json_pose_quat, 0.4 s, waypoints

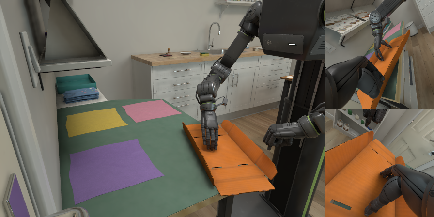R 401 35 15, 0 -1 -100, 27 96 -1, 81, tips 13 -10 103, 18 89 104, 3 90 105, -10 90 102, -24 88 86. L 284 207 65, 19 -18 -97, -72 64 -26, 0, tips 18 -37 67, 14 -41 105, 5 -36 62, -8 -33 56, -19 -33 51. Base. Camera 768 672 435, -24 -90 -37, -97 26 -1
{"right": {"position": [0.401, 0.035, 0.015], "rotation": [0.001, -0.138, -0.990, 0.007], "gripper": 0.081, "thumb": [0.013, -0.010, 0.103], "index": [0.018, 0.089, 0.104], "middle": [0.003, 0.090, 0.105], "ring": [-0.010, 0.090, 0.102], "little": [-0.024, 0.088, 0.086]}, "left": {"position": [0.284, 0.207, 0.065], "rotation": [0.051, -0.405, 0.905, -0.120], "gripper": 0.000, "thumb": [0.018, -0.037, 0.067], "index": [0.014, -0.041, 0.105], "middle": [0.005, -0.036, 0.062], "ring": [-0.008, -0.033, 0.056], "little": [-0.019, -0.033, 0.051]}, "base": [0.000, 0.000, 0.000]}

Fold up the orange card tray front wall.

{"right": {"position": [0.399, 0.033, 0.006], "rotation": [0.008, -0.135, -0.990, 0.025], "thumb": [0.012, -0.010, 0.104], "index": [0.017, 0.089, 0.104], "middle": [0.006, 0.082, 0.107], "little": [-0.023, 0.087, 0.086]}, "left": {"position": [0.282, 0.184, 0.045], "rotation": [0.050, -0.405, 0.905, -0.120], "index": [0.015, -0.041, 0.104], "ring": [-0.008, -0.033, 0.055]}}
